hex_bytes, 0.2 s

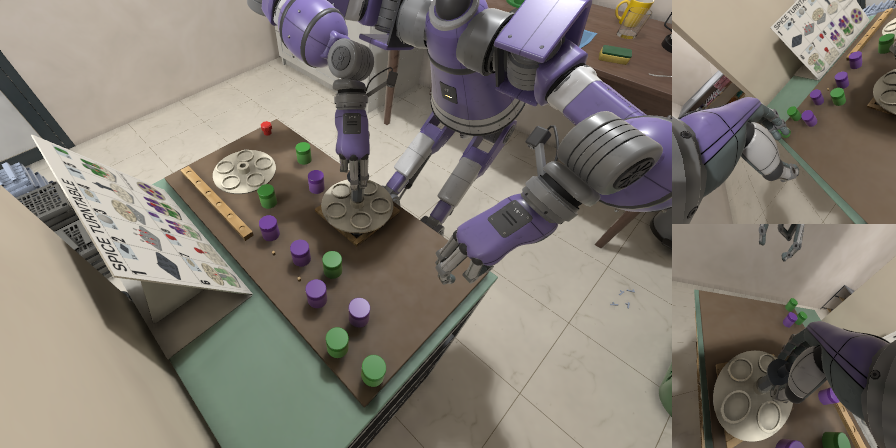R 33 513 538, 1 100 1, -3 1 -100, 41, tips 14 18 124, 24 74 125, 6 74 125, -10 42 56. L 185 448 269, 0 100 0, 94 0 35, 49, tips 15 -14 124, 24 -79 125, 6 -79 125, -10 -40 66. Base. Camera 652, -2 79 62, 100 3 0

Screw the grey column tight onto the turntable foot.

7FE7FB800817805CD4BB08008008008008008008008008008008008008008008008008008007CF800800800800800800800800800800800800800800800
